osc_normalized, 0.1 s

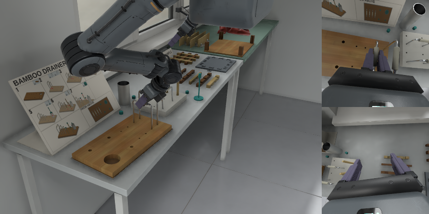R 430 -499 1035, 63 13 -77, 21 -98 0, 84. L 324 1 928, 64 -6 -77, -10 -100 0, 16. Base. Camera -256 928 1483, 42 -78 -46, -88 -47 0

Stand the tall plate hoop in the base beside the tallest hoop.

[0.000, 0.000, 0.000, 0.000, 0.000, 0.000, -0.79, 0.000, 0.000, 0.000, 0.000, 0.000, 0.000, 0.34, 0.000, 0.000, 0.000]
